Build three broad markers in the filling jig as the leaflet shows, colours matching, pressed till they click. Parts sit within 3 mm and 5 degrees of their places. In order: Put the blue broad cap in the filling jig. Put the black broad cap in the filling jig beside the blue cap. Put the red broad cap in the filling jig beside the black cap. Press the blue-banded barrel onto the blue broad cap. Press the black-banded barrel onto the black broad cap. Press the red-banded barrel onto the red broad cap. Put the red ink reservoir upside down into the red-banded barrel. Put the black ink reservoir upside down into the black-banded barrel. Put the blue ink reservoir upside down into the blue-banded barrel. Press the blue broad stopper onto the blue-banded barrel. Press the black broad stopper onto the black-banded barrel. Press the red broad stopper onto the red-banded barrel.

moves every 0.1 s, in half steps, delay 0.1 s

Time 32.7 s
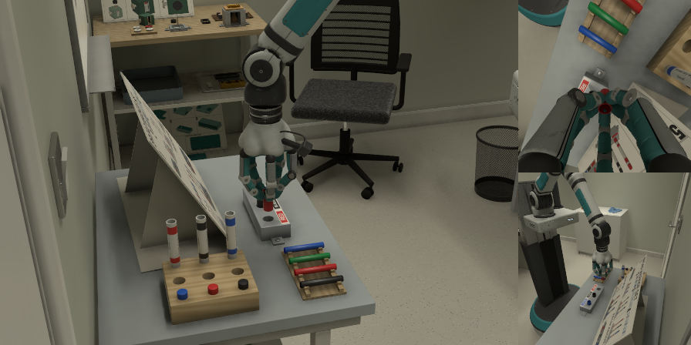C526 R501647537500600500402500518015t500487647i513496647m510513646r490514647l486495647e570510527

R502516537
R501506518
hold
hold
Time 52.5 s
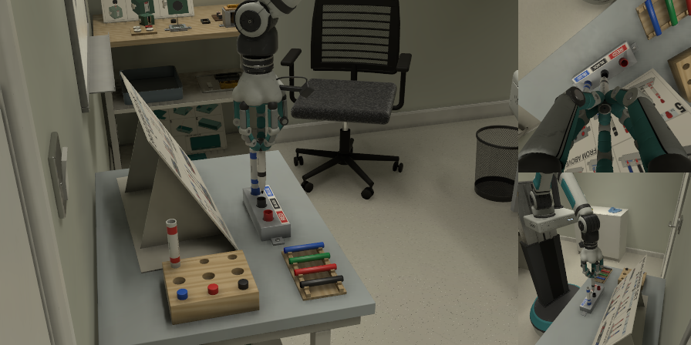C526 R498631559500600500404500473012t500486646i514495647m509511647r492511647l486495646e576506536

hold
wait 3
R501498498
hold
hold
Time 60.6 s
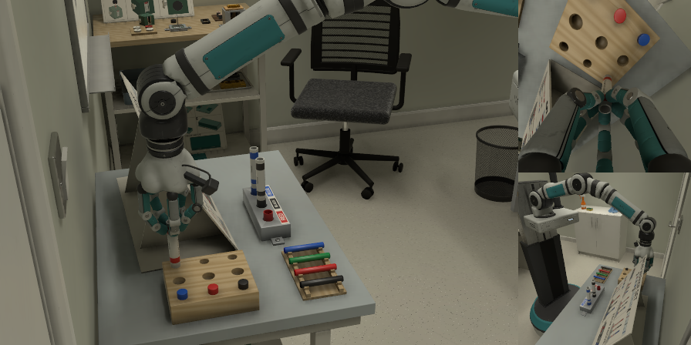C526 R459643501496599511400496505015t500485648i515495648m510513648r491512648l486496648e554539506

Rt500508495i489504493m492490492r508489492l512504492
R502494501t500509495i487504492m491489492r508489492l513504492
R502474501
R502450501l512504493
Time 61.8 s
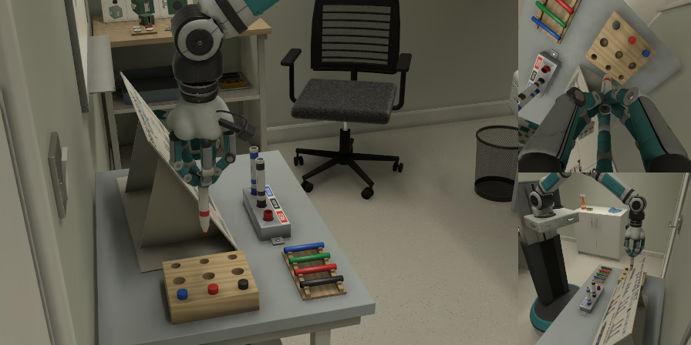C526 R476621504496599511400495505013t500486647i515495646m509512647r491511647l488495647e568513508

R568508590
R561514593
R557522594
R552526593
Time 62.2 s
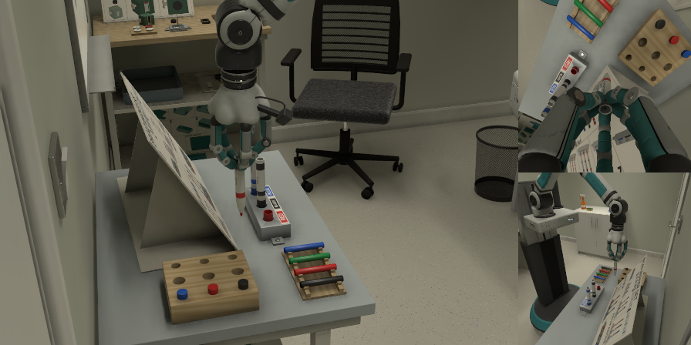C526 R490623524496599511400495505013t500486647i515495646m510512647r492511647l488496647e576503516

R546526585
R538524572
R531520556
R522514539
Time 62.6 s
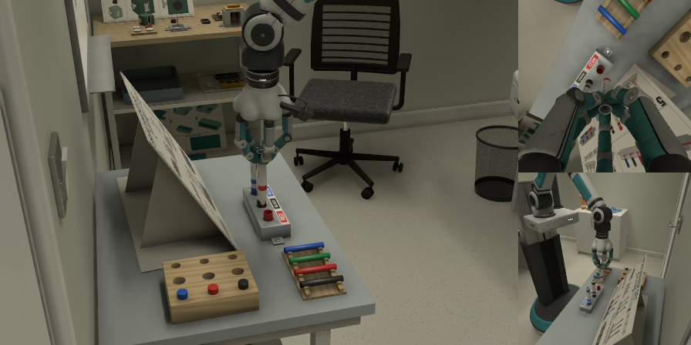C526 R499629541496599511400496505013t500486647i515495646m510512647r492511647l488496647e578500524

R512506519
R504500507
Ri487502493l511503494
hold
R502500499
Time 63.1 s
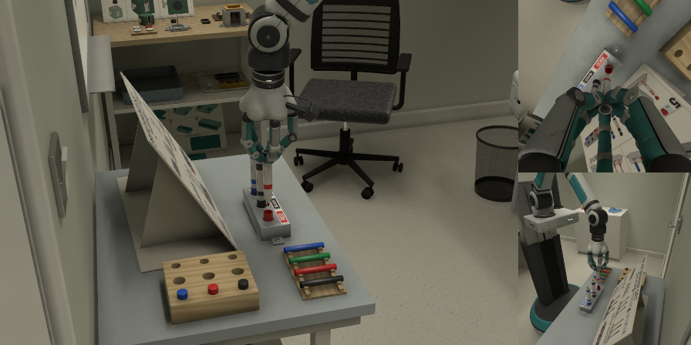C526 R501631545496599511400496505013t500486647i515495646m510512647r492511647l488496647e579500526

R502512501496500501500
R501522502492500502500
R502526501
R502526501498500501500
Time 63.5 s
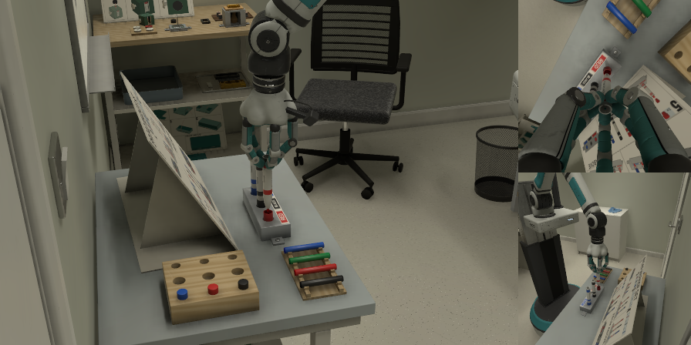C526 R501634545496600508400495505013t500486647i515495646m510512647r492511647l488496647e578502527

R502524501
R502522501
R502522501
R502520501
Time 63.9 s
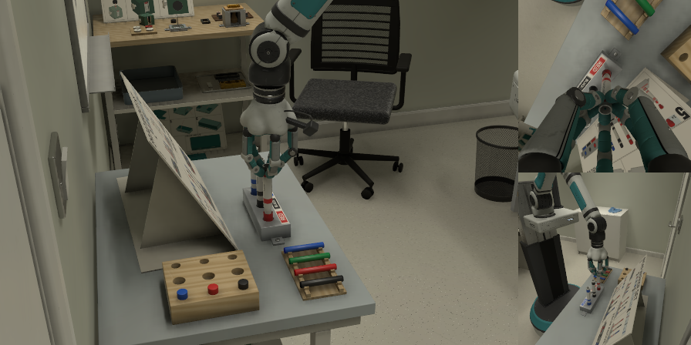C526 R501639545496600508400495505013t500486646i514495646m510512647r492511647l488496647e575504528

R504522501
R502522501
R502516501
R504512501
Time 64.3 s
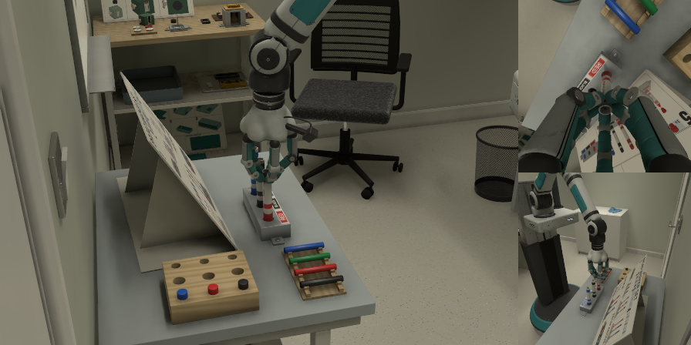C526 R501642545496600508400495505013t500486646i514495646m510512647r492511647l488496647e574506528

hold
R504510501
Ri488504493m491490492
hold
Rt501506496i491503495m493492495r506493495l508502496
R504508501t500502499i497501499m498497499r502497499l503501499
R504504501t500499500i500499500m501500500r500500501l499500500
R504502501i500499500r500501500
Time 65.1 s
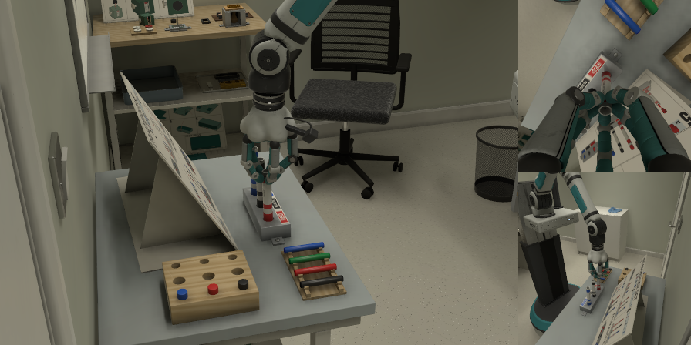C526 R501642545495600508400495505013t500486646i515495646m510513647r492512647l487496647e573506528

R504500501t500499500i501499500m501500500
R504496501t500499500m500501500r500501499l499499500
R502492501t500497500i503499500m502502500r498502499l497499500
R502488499t500493500i507498499m504506499r495506499l492497499
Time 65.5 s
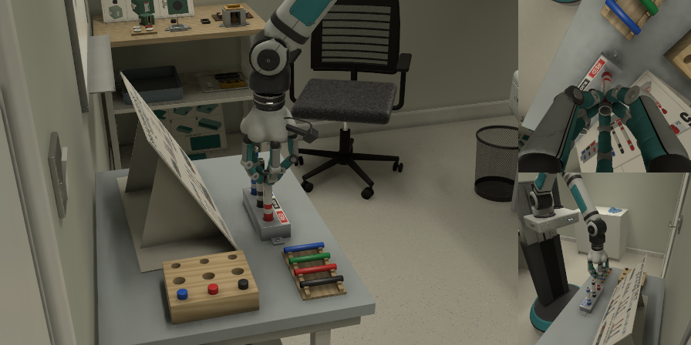C526 R501642545496600508400495505017t500484646i516494647m511514647r491513647l486495647e574506528

R502482499i506498500m503505500r496506500
R504470499500496500500i504499500m502503500r497504500l495498500
R507462494500490500500m500501500
R514464475499474498500
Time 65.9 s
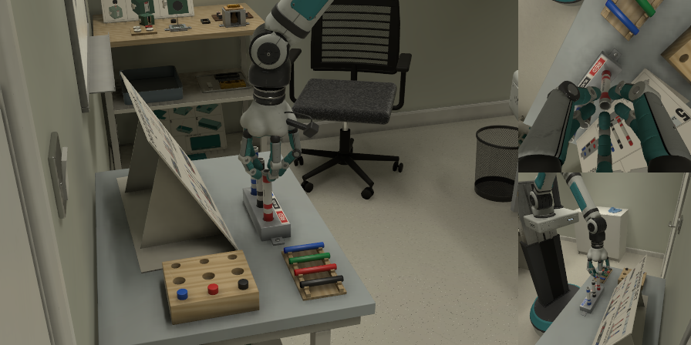C526 R501638545496600508400495504029t500478646i522492646m514519647r487518647l479493646e576504528

R523474458498460494500
R527486448499450490500
R528494448499446488500
R525496451499446490500i499500500
